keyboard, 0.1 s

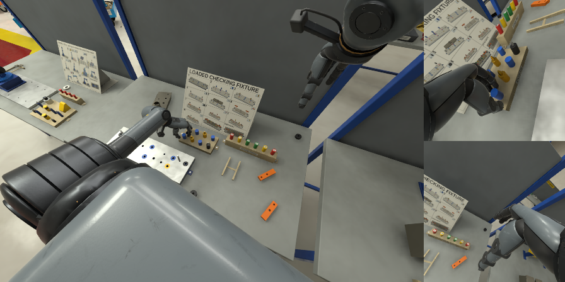R 243 242 315, 0 100 0, 55 0 83, 96, tips 17 -13 122, 29 106 123, 6 107 125, -18 107 121. L -157 682 489, 0 100 0, -91 0 -42, 33, tips 17 -22 124, 26 -71 125, 6 -71 124, -13 -40 67. Base. Camera 729, 0 83 55, 100 0 0

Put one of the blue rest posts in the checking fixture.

L> x14 thumb 0 -6 0 index -1 5 0 middle 0 6 0
